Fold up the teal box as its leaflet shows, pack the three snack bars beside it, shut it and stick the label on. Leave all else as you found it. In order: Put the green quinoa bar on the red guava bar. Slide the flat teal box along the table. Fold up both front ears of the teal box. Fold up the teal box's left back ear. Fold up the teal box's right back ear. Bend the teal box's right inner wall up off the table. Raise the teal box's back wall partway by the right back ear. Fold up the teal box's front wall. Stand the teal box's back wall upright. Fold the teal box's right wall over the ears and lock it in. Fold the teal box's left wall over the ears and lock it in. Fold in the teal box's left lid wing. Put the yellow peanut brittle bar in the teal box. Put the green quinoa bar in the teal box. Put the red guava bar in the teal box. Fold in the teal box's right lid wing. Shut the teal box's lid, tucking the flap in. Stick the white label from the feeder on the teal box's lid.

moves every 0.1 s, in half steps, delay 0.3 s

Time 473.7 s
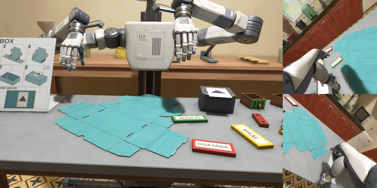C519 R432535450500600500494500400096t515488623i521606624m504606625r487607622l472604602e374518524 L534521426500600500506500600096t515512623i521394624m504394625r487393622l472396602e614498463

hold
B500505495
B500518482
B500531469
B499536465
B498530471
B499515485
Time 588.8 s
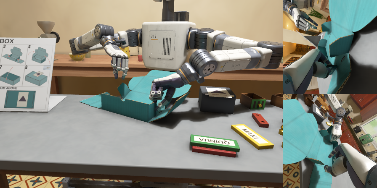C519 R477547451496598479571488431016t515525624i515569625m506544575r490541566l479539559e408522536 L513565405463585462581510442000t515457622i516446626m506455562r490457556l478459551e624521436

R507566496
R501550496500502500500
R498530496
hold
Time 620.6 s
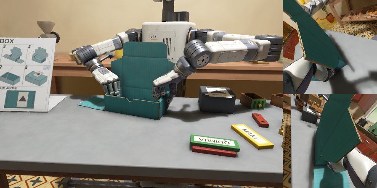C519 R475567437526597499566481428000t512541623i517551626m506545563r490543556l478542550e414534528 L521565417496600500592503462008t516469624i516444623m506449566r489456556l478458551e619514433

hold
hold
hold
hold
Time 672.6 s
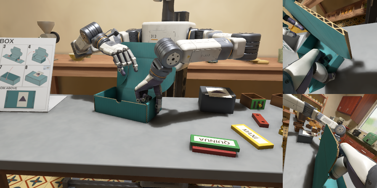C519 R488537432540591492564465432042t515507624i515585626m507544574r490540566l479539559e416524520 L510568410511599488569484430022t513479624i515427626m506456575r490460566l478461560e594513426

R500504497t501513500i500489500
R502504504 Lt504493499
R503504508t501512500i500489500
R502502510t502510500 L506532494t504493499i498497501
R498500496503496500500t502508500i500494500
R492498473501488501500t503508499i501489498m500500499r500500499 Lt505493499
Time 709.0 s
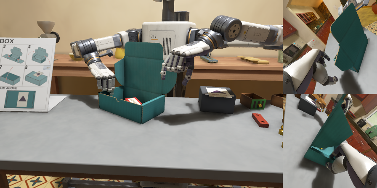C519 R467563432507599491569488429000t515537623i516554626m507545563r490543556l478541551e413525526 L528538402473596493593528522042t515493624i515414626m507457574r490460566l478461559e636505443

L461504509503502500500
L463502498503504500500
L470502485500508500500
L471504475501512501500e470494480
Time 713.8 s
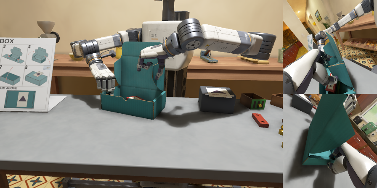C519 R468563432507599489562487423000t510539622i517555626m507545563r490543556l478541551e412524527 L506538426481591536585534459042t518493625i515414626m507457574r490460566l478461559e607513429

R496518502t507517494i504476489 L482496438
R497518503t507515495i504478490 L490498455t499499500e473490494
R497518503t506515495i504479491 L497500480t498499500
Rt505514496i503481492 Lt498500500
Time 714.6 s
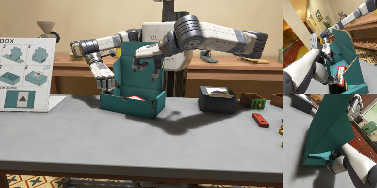C519 R467563432507599491563489423000t511537623i517554626m507545563r490543556l478541551e412525527 L502536416481591536585534459042t516492625i515414626m507457574r490460566l478461559e599511427

hold
hold
hold
L500502500
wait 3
R497514500504494501500t502506498i501492497
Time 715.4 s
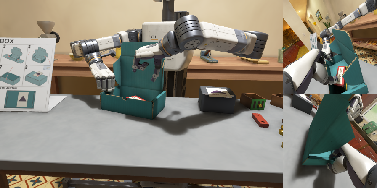C519 R467563432507599491563489423000t511537623i516555626m507545563r490543556l478541551e412524527 L503536416481591536585534460042t516493625i515414626m507457574r490460566l478461559e599511427

R499510499506488503500t499500500i500499500
R497504497507486504500t500498500i500502500
R498500496506484506500t500496500i499504500
R501498496506484506500t502489501i499513499m500500502r500499502l500499501 L501500499499494501500
R506496497506484503500t504474501i499527498m500501504r500498506l501497503 L506500497497488500500
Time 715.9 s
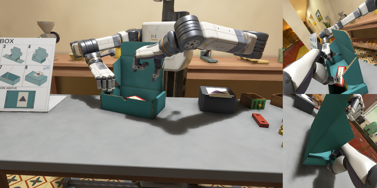C519 R467563432506600493566490425000t510536623i516555626m507545563r490543556l478541551e413524526 L503536416481591536585534460042t516493625i515414626m507457574r490460566l478461559e599511427

R508496500509484503500t504479501i500522499m500499505r500498506l501498505 L513502493496478499500
R513500501510482504500t503488500i500513500m500498508r500498504 L515502490494470500500
R514504502510482504500t501498500i500502501m500498507r500500504l500500502 L517502488493466502500
R514506502510482504500i500499500r500500504l500501503 L517502488492464500500
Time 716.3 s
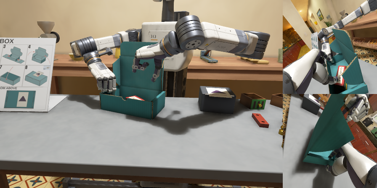C519 R467563431504600498574496432017t512525624i515568626m507545565r490541558l478540552e415523522 L503537415479592535586534463042t516493625i515414626m507457574r490460566l478461559e601511427

R511506503510484504500t500501500i500499500m499500503 L517502488493464499500
R511506503510484504500l500500503 L517502488493464499500
R514506502510484504500m500500501r500500501 L517504488493466499500e544480520
R513506501510484504500 L517504488492466500500
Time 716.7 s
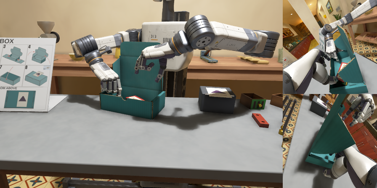C519 R470563432501600505582502442034t515513624i515581626m507543573r490540564l479539556e418523517 L506537413473593525593532482042t516493625i515414626m507457574r490460566l478461559e612510430

R511506503509486505500 L515502495493472499500
R507508501509490505500 L514502505496480499500
R504508501509494505500 L513502515497488500500
R503510500507496504500 L512504522
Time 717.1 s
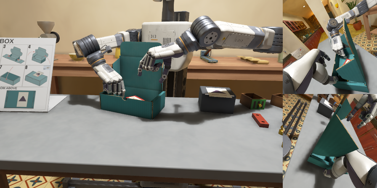C519 R472564433497599512588508452034t515513624i515580626m506543574r490540566l478539559e422522511 L509538410469594512595531504042t516493625i515414626m507457574r490460566l478461559e622507434

R503510500506498506500 L512504525500498500500
R503512500506500506500 L512502522499498499500
R504514498 L507502515
R504518498 L504502507
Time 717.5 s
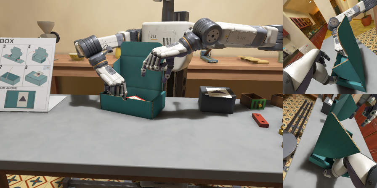C519 R473566433493598518590514458033t515513624i515580626m506543574r490540566l478539559e426521508 L512538413468594507594531513042t516493625i515414626m507457574r490460566l478461559e628506438

R501524499e503504497 L501502501
R499528499
R497530500
Ri499503500
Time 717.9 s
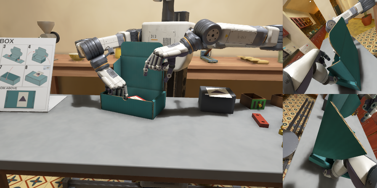C519 R474568433491598520589517458033t515513624i515580625m506543574r490540566l478539559e427522507 L513538415468595506594531513042t516493625i515414626m507457574r490460566l478461559e629505439

Ri499504501
Rt501503501i499505501
Ri499506501
Rt501504500i499507501
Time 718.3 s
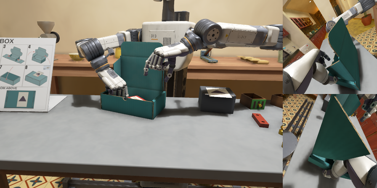C519 R475569433492598518590515458034t515511624i516577625m506543574r490540566l478539559e427522507 L514538416468595506594531513042t516493625i515414626m507457574r490460566l478461559e629505439

Ri499507501
Rt501504500i499508501
R496528502t500504500 L497502494
Ri498509501
hold
Ri498509501
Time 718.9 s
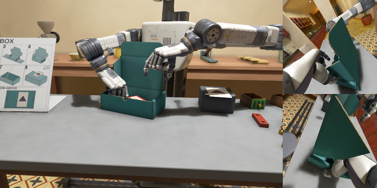C519 R475569433493598518590514458033t515512624i516578625m506543574r490540566l478539559e426522507 L514538416468595506594531513042t516493625i515414626m507457574r490460566l478461559e629505439

Ri498510501
L489502500504506501500
Ri498511500 L473502511509520503500
Rt501504500 L461502521511530503500
Ri499511500 L460502528511532503500t500499499
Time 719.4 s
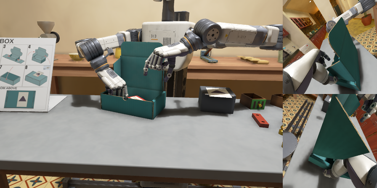C519 R475568433493598518590514458032t515513624i515578626m506543574r490540566l478539559e426522507 L513538416468595506594531513042t516493625i515414626m507457574r490460566l478461559e629505438

Rt501503500i499511500 L465500533511530503500
Ri499511500 L474500536511528503500e467508482
L482500536510524501500e473504488
Rt501502500i498512500 L491500533507518501500e484504493
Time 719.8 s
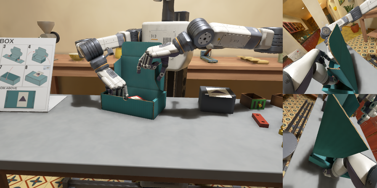C519 R474568433493598518590514458032t515514625i515579625m506543574r490540566l478539559e426522507 L507538422469593519595532496043t514493624i515414626m507457574r490460566l478461559e622508434

L496502530506512500500t502497500e494502497
L503504525503506500500
L508504524t503496501
Rt501501500 L510506521t504496501
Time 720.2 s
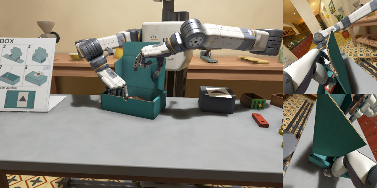C519 R474568433493598518590514458032t515514625i515579625m506543574r490540566l478539559e426522507 L504537430472592529593534484044t513494624i515414626m507457574r490460566l478461559e617509432

Ri498512500 L509504514
L504504504t504497500
Rt500500499
Rt500499500 Lt505499500
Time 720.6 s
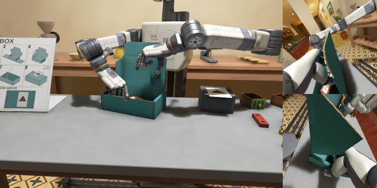C519 R475568433493598518590514458032t515515625i515580625m506543574r490540566l478539559e426522507 L506537435472591530592534482041t513492624i515414626m507457574r490460566l478461559e619509433

hold
L497502494t505500500
Rt500499500 L487498476501494501500
L476494455500490500500t504500500
L474494434499486499500
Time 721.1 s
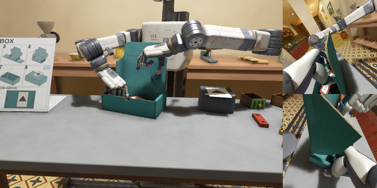C519 R475568433493598518590514458033t515514624i515581625m506543574r490540566l478539559e426522507 L506538436472591530592534482040t515491624i515414626m507457574r490460566l478461559e620510433

L481496424496484499500t501499500
Re504506496 L505502425491488497500e496488499
Ri498510499 L529510429489494495500t499499500
R494524500 L555518436484502493500t498500500
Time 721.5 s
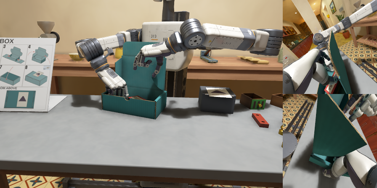C519 R475568433493598518590514458034t515513624i515581625m506543574r490540566l478539559e426522507 L503536429471591528593534487042t518492624i515414626m507457574r490460566l478461559e616509432

R496514499 L574522443483508492500t497500500
R497488497504498507500 L584520453484508493500
R498456496503496506500i498506500 L587516461484504496500e556500526
R501420496502494504500i500498501 L588512468484500499500e559498531
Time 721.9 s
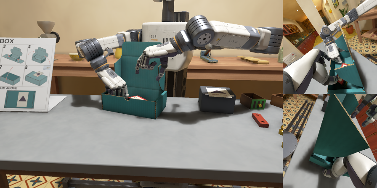C519 R474569433493598518590514458034t515513624i515582625m506543574r490540566l478539559e426522507 L508538415472594519595530489041t517492624i515414626m507457574r490460566l478461559e617508432

R501406499501494501500i502492501 L583508477486498500500e559498534
R500436500i502491501 L553506487490498502500
Ri501494500
hold
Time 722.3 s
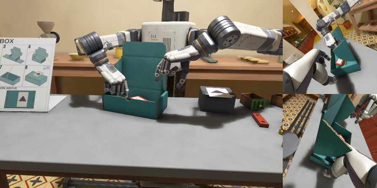C519 R474560432490598519590517461038t515513624i513589625m506543574r490540566l478539559e427517505 L526541406475596509595526483041t515492624i515414626m507457574r490460566l478461559e628509438

hold
L500500500
R503500500
hold
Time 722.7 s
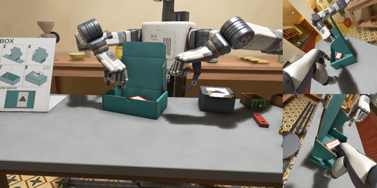C519 R474552432490598520591517462034t515513624i515581625m506543574r490540566l478539559e428513504 L532542404474597505595526482041t515492624i515414626m507457574r490460566l478461559e633509441

L503500503
hold
L503498503
hold
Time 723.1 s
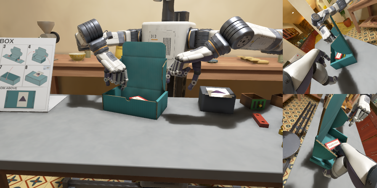C519 R474552432490598520591517462034t515513624i515581625m506543574r490540566l478539559e428513504 L532542404475597505595526482041t515492624i515414626m507457574r490460566l478461559e633509441

hold
R499496499t499498500i500502500 L503502506t500499500
R494478492t499486500i500514500 L521502539490502499500t500495500i500504500
R491454483t500475499i501522500 L539504575480504498500
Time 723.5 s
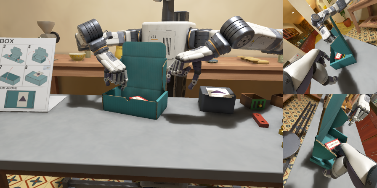C519 R474552432490598520591517462034t515513624i515581625m506543574r490540566l478539559e428513504 L533541404475597505595526482041t515492624i515414626m507457574r490460566l478461559e633509441

R497442477499506501500i501519499 L546504594474508498500i500504500
R504438473496514502500i501512498 L542504592473508496500t500496500i500504500
R509444470494524503500i500505499 L532504580474508498500t501487499i501513499m500500498r500500498l501499498
R513444469493532502500e508458494 L522504573476508499500t500496500i500505500m499500500r499500500l501500500
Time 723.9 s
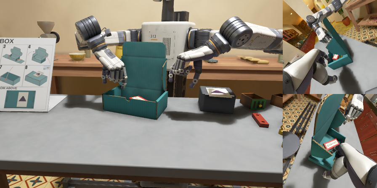C519 R473548430490597520591517462053t515500625i515593626m506543574r490540566l478539559e429511503 L536542411476597499595524480036t515488624i515417626m507457574r490460566l478461559e640509446

R519444468492536503500 L509508569477508498500t500503500i500497500r500500501
R520444470492538503500 L497510564477508498500i499493500
R518446473494538503500 L473516552483506498500m500500501
R514450474494536503500 L449520539489504495500
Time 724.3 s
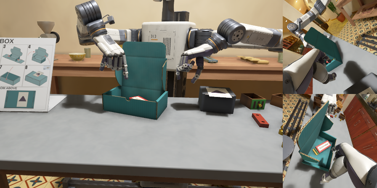C519 R475534424492598518582517445071t515488623i516605624m506543574r490540566l478539559e432501501 L544543430476595480594517470024t515480624i516426625m506457573r490460565l479461559e653509460

R512450473496536504500 L430524533491504495500
R514452474497538503500 L426526531491504495500e435498429
R514450477497538503500 L426526531491504495500e426498427
R515450478496536504500 L424526533491504495500e415498430
